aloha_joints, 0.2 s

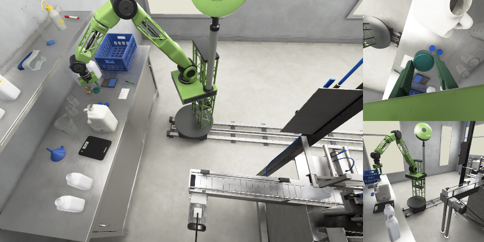R joints -5 27 103 0 50 -101, 792 69 1215, 0 0 -100, 96 29 0, 46. Torso joints 739. Camera 406 1116 2177, -11 -51 -85, -95 31 -6
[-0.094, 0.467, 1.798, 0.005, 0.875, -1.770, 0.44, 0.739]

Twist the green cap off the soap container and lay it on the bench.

[-0.065, 0.481, 1.862, 0.003, 0.800, -1.488, 0.35, 0.739]
